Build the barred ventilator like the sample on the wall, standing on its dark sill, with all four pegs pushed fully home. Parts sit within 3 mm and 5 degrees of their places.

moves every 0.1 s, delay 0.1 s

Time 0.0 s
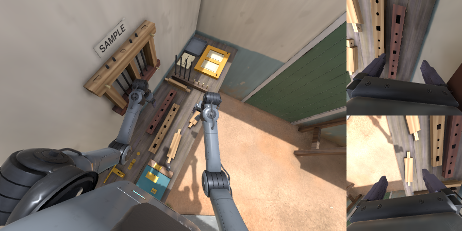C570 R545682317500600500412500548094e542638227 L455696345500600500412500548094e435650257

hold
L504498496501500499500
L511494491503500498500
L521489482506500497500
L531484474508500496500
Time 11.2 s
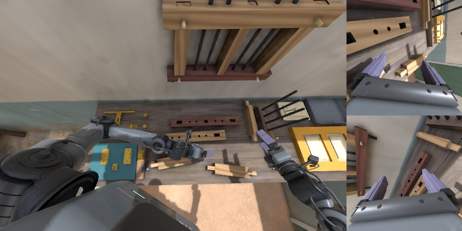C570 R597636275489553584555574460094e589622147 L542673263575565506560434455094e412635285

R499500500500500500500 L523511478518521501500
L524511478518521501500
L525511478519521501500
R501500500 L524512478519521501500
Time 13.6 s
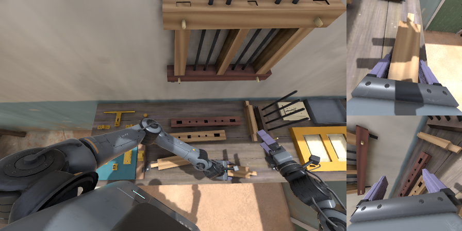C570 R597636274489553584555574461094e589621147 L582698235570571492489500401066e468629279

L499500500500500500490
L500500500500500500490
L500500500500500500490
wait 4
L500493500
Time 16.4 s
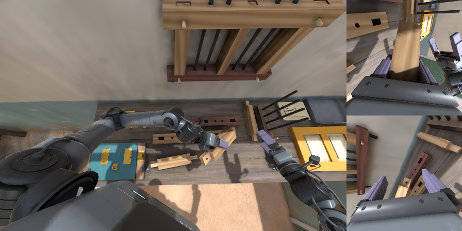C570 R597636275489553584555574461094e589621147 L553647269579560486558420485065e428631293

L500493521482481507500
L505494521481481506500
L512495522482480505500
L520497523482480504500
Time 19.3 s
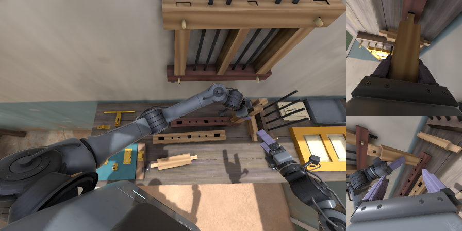C570 R597636274489553584555574461094e589621147 L598653312570571502496500600065e477616287

L500504501
L500502500
L500500500
hold
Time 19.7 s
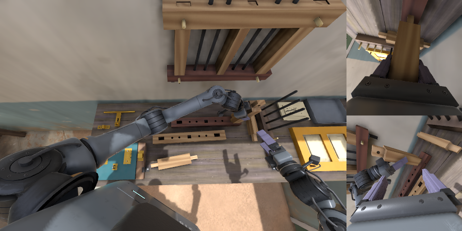C570 R597636274489553584555574461094e589621147 L598656312570571502496500600065e476617287

hold
hold
L500501500
L500504500
L500509500
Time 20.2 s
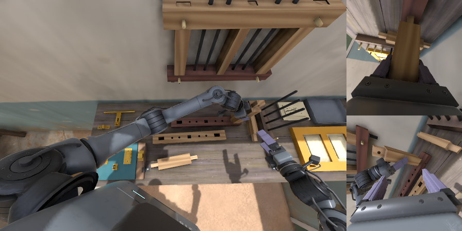C570 R597636274489553584555574461094e589621147 L598657312570571502496500600065e476617287

L500512500
L500514500
L500513500
L500510500
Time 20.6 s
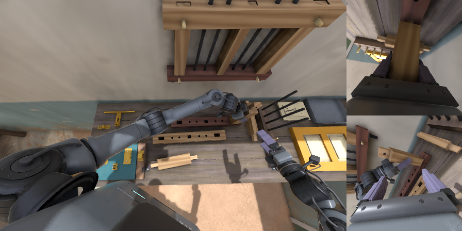C570 R597636274489553584555574461094e589621147 L598662312570571502496500600065e476618286

L500506500500500500518
hold
hold
hold
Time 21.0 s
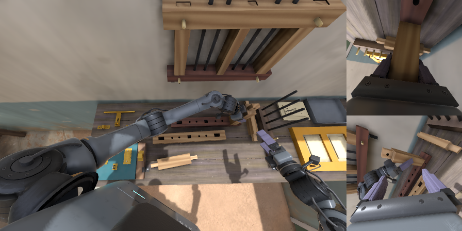C570 R597636274489553584555574461094e589621147 L598665312570571502496500600065e476618285

hold
L500501500
L500501500
hold
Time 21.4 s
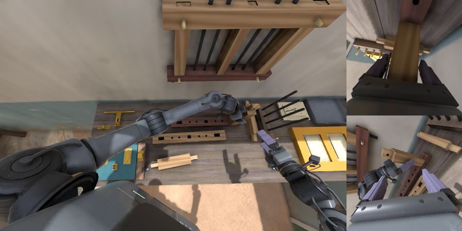C570 R597636274489553584555574461094e589621147 L598665312570571502496500600083e476618285

hold
R506509506498496496500 L494494500
R512521514495492491493 L486487499
R519532523493489486500 L477480499
R525540528491486482479e522496541 L469477497500499500500
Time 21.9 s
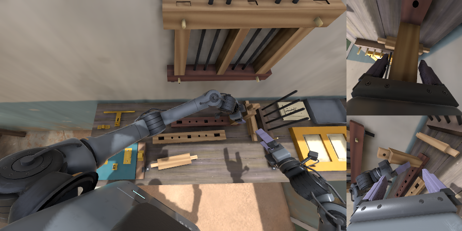C570 R600640278488557581562568462094e593620151 L595662312570571502496500600083e473620286

R528544529490484480500e519497548 L460483492501498499500
R528545529489483480485e515497551 L454490487502497498500
R528545529489484480500 L448496481502497499500
R528544530490484480500 L446499479501497499500
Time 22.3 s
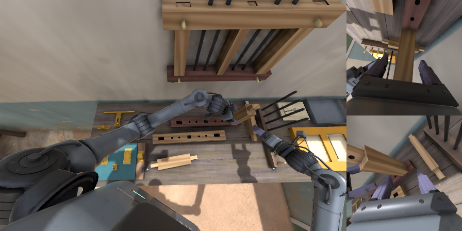C570 R612659290488571569587542472064e601618171 L578654308571570506493499600083e458631284

R529544530490484480500 L445501478
R528542529490484481500 L444501477500500499500
R522533523491487484500 L444501477500501500500
R516523517494492489500 L444502477499502501500
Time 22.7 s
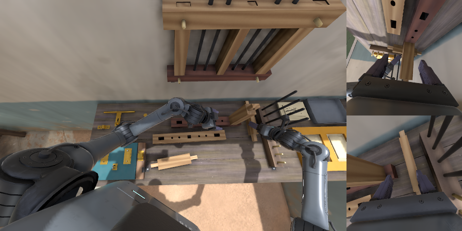C570 R624679303495583555599511492064e603615195 L554654299572568509490497599083e436641277

R508513508497496494500 L445502477498503502500
L447501477498504502500e455498497
L457501481498503502500e458492506
L469502486498502502500e469491506
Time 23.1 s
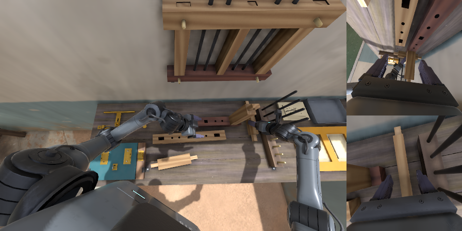C570 R629685308500587550600500500064e602613204 L530654289571570506494498600083e416643272

L485501493498502501500
hold
hold
L500500500
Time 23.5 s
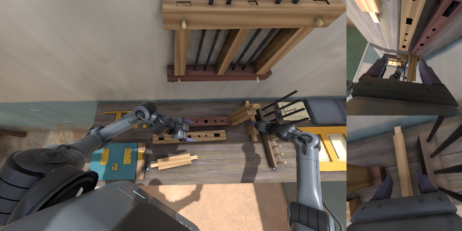C570 R629685308500587550600500500064e602613204 L521654285570571502496500600083e408640274

R500502501
R500510506
R500518511
R500523514
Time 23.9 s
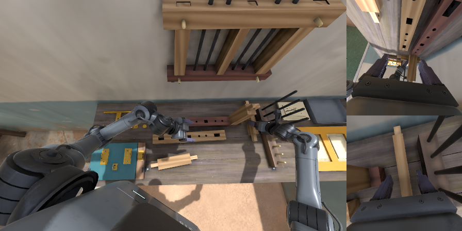C570 R629687309500587550600500500064e601614206 L521654285570571502496501600083e408640274

R500524514500500500460
R500519512500501500460
R500512508500501500460
R501506503
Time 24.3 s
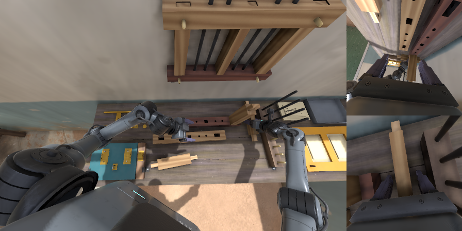C570 R628696315500587550600500499064e597614216 L521654285570571502496500600083e408640274

hold
R500500500500500500460
R500500500500500500460
hold
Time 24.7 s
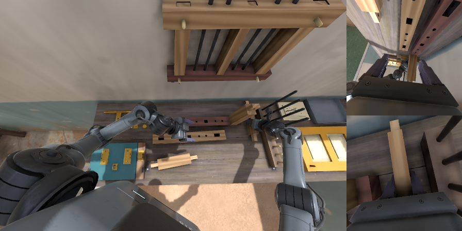C570 R629698316500587550600500499034e596613218 L521654285570571502496501600083e408640274

hold
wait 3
R500493500
R500484499
R500472499501501501500
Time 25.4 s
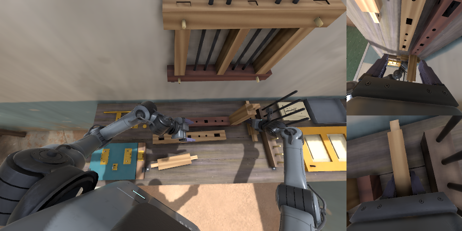C570 R629696315500587550600500499034e596613218 L521654285570571502496501600083e408640274

R498464497501503502500e509501480
R494459490503509506500
R490457483506514511500
R488456478508518514500
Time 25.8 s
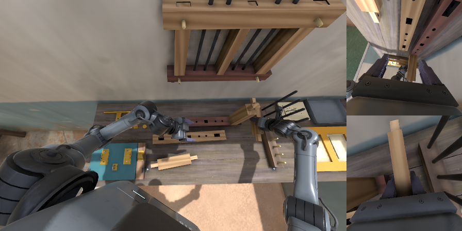C570 R627680312500585553599507489034e600614208 L521654285570571502496501600083e408640274

R486455476509520516500
R485454475509521516500
R485454475509522516500e497508461
R485456476509521517500e494508466
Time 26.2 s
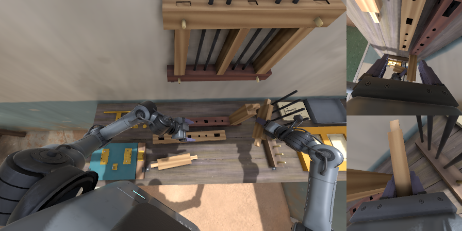C570 R620660301500577564587532462034e602617188 L521654285570571502496501600083e408640274

R485459477508521517500
R484465480506521518500
R482472482505520519500
R480481485504518521500
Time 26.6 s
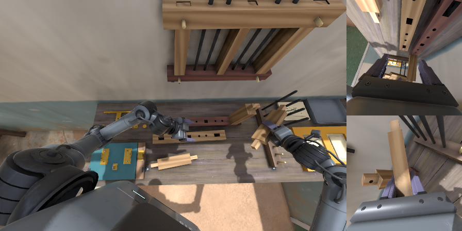C570 R613643291503570571559556442034e600620175 L521654285570571502496501600083e408640274

R478487488502518522500e497501488
R477491490501518522500e501497488 L500500500
R477492490501517522500e500498489
R477493489501516523500e502494486
